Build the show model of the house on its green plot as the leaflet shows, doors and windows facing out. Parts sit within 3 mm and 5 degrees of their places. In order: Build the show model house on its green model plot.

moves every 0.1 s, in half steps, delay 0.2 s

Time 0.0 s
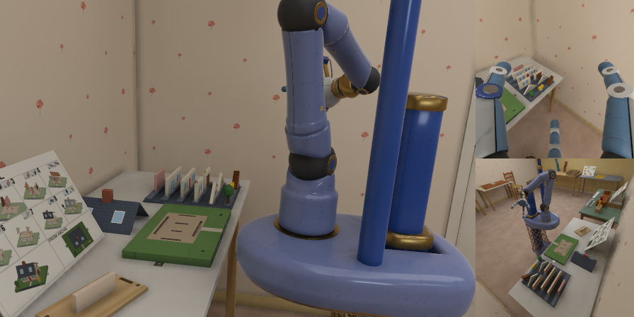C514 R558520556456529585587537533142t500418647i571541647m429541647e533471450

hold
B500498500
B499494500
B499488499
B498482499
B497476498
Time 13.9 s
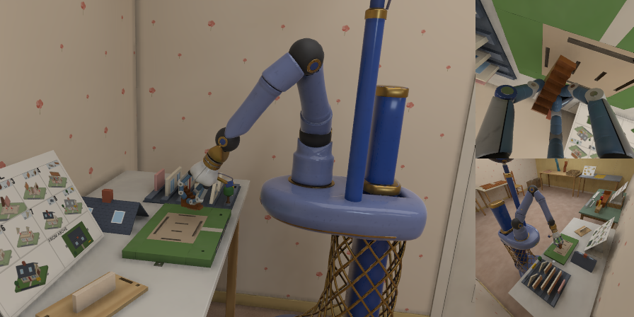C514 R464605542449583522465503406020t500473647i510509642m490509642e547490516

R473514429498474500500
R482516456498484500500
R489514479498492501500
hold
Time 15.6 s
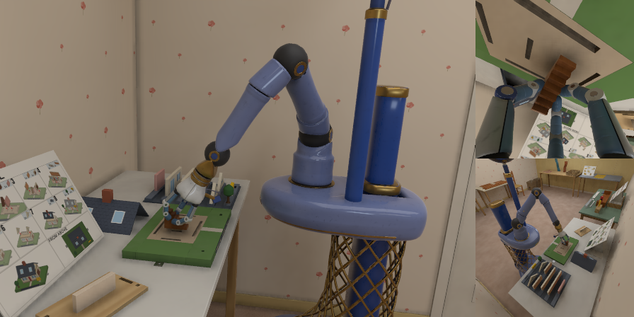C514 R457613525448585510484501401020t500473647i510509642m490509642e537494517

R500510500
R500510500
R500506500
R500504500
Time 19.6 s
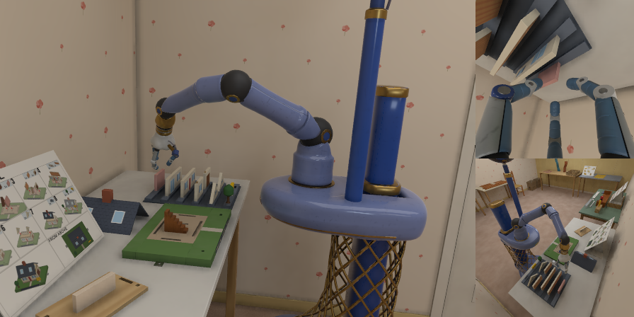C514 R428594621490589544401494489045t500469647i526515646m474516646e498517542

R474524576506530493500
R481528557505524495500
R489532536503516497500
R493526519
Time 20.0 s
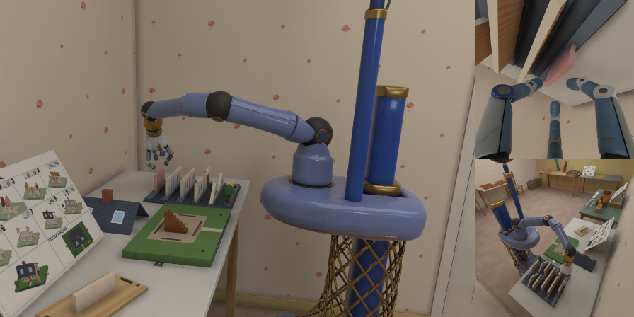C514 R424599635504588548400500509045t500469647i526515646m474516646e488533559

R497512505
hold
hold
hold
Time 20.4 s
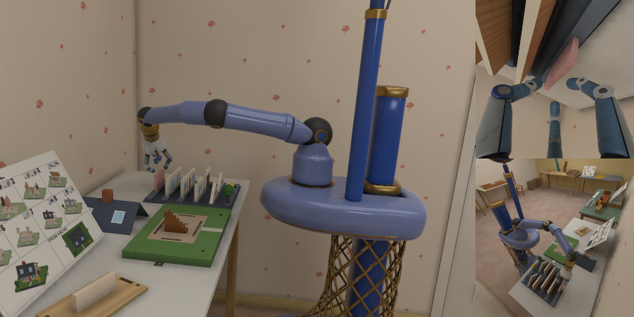C514 R424603637506587548401500512045t500469647i526515646m474516646e487537563

hold
R500512498502502500500t500505500i496498500m504497500
R499526498504502501500
R499534498t500505500
R500534498t500505500i496498500m504497500
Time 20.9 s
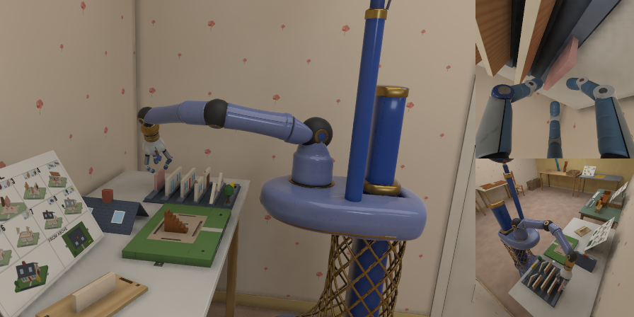C514 R424605637506587549401500513041t500472647i525514646m475514647e487538562

R500526500t500505500i496498500m504498500
R500518500t500505500m504498500
R502510500t500505500i496498500m504498500
Rt500505500i496498500m504498500
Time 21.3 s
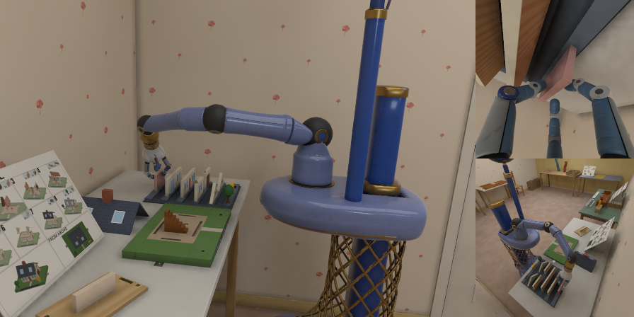C514 R423611637506587550401500513030t500478647i520512646m480511647e487542562

Rt500505500i496498500m504498500
Rt500505500i496498500m504497500
Rt500501500i496497500m504497500
Ri496497500m505497499
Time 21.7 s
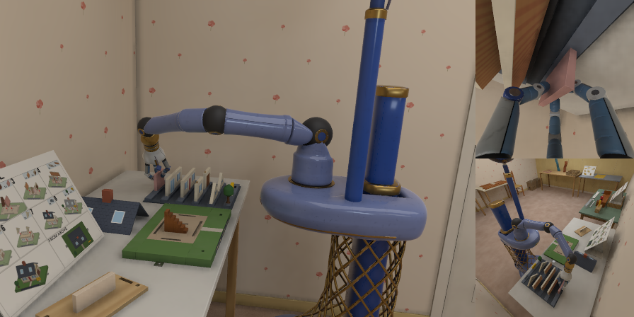C514 R424612637506587549401500513020t500483647i516510646m484510647e487542562

Rt500499499i501500500m505496499
Rm503498500
Rt500511495i491494495m508494495
Rt500519491i480488488m517489488
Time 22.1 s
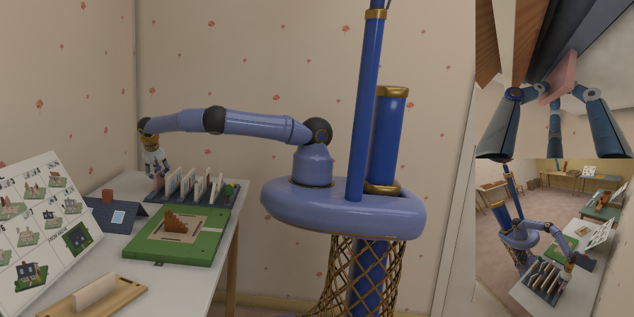C514 R424612637506587549401500513017t500482647i514509647m488508647e487542562

Rt500524487i474484482m523485482
Ri482486486m519485485
R498496500t500523487i486486488m515485487
R498480500t500522488m515484487
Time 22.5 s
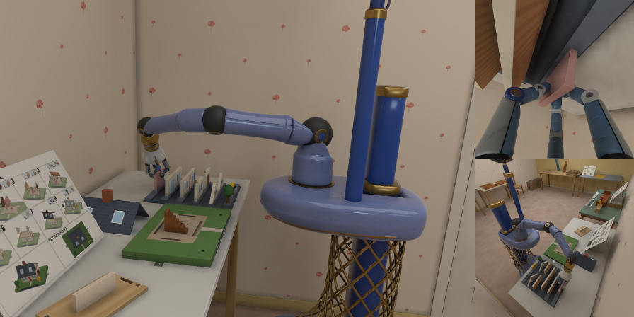C514 R424612637506587549401500513006t500485646i506507643m494507644e487542562

R500462498i487485488m514484487
R504442491500496500500
R507428481500492500500
R517426459500482500500i488484489m513483488
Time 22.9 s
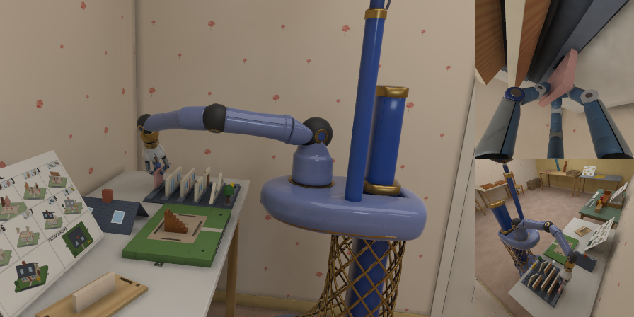C514 R424604636505587550401500511006t500484646i506506643m494507644e487537560

R529432437500472500500
R534450424500466498500
R535470420500464498500
R535484420500464498500t500523487i489484489m512482488
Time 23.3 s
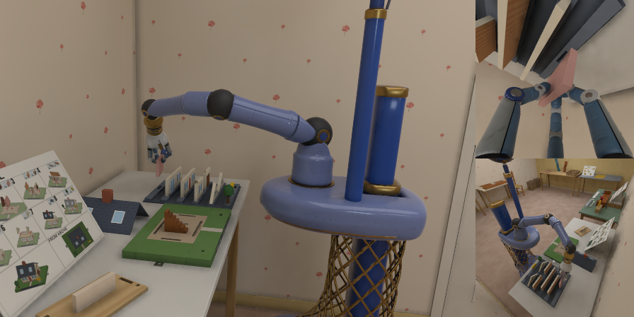C514 R428590624495587549400499492006t500484647i506506643m494506644e495522544

R535490420500464498500
R535496420501464496500
R535500420501464496500i490484490m510482488
R535504420499464498500
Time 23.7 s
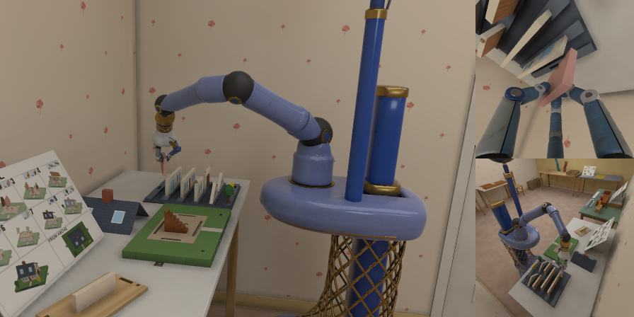C514 R435588609484587547405500468006t500484647i506506643m494506644e508509530

R534508422499464498500
R534510424500464498500t500524486i491484491m509482489
R534510422500464498500
R534512422500464498500
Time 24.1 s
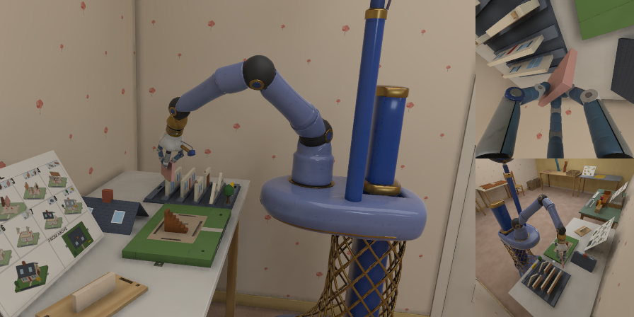C514 R442589591472587541418501443006t500484647i506506643m494506644e522498525

R533514422500464500500i492483491m508481490
R534514422500464500500
R534512424499464498500
R534514424499464498500i494483492m507481490
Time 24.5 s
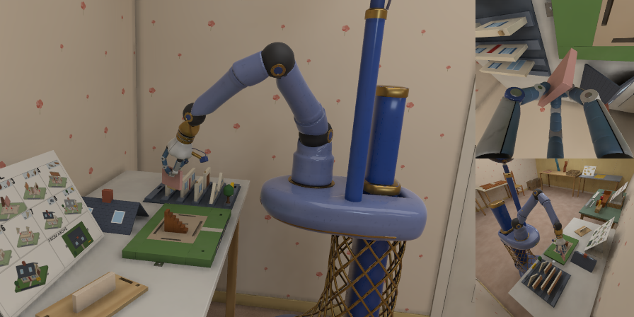C514 R449592574462587533436501423006t500484647i506506643m494506644e533490525

R532516424500464498500
R533518422500464498500
R534520424500464500500
R531522429500466500500
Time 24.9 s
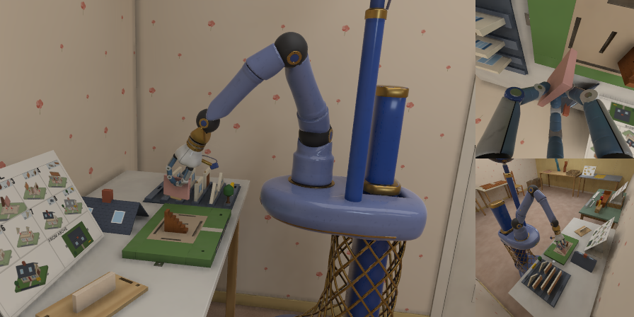C514 R456596557456587522460502408006t500484647i506505643m494505644e540484528

R526524440499472498500t500525485i495482492
R517528459498482500500
R509530480500490500500
R504520493
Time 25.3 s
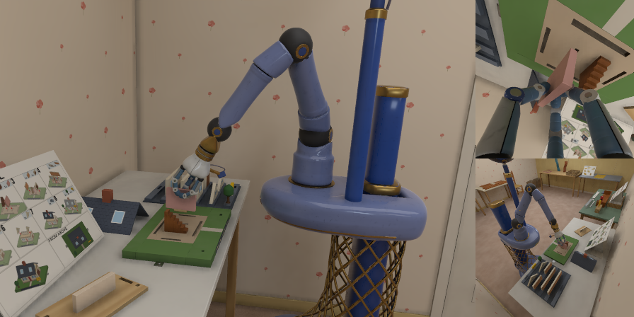C514 R461601542452587511482503402006t500484647i506505643m494505644e541482530

R500506498498498500500
hold
hold
hold
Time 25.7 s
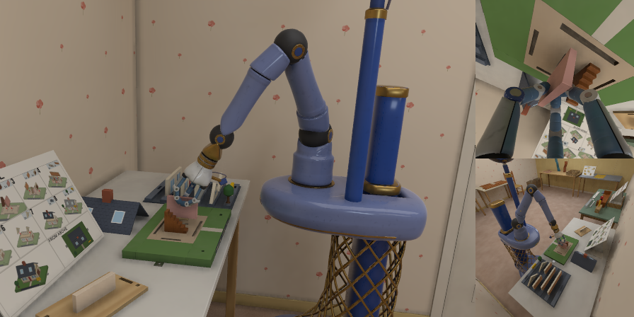C514 R462605540452587510485503401006t500483647i506505644m494505644e538483531

R500506500499500498500
R498510500497500497500
R496510501
R500508500t500526484m507482491
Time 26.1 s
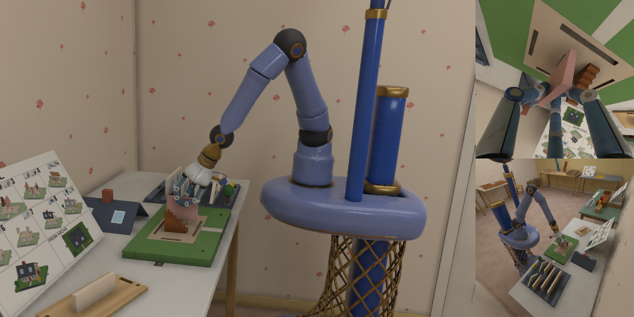C514 R462606540453588509485502401006t500483647i506505644m494505644e536483533

R502508500
R500508500
R500510500
R500512500e494508490
